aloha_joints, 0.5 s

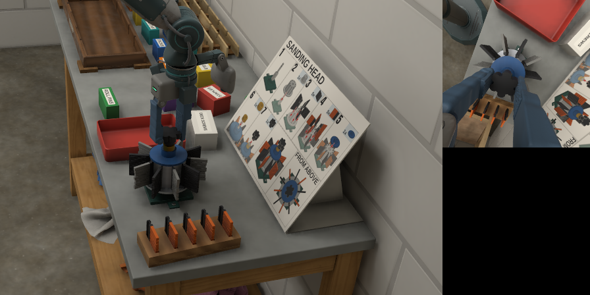R joints 3 48 83 0 49 74, 672 -41 148, 1 -1 -100, 98 22 0, 42. Torso joints 281. Camera 291 -1296 993, 30 78 -55, 95 -31 8
[0.061, 0.830, 1.444, -0.008, 0.858, 1.296, 0.47, 0.281]

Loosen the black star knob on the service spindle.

[0.038, 0.800, 1.507, -0.004, 0.833, 0.157, 0.36, 0.281]
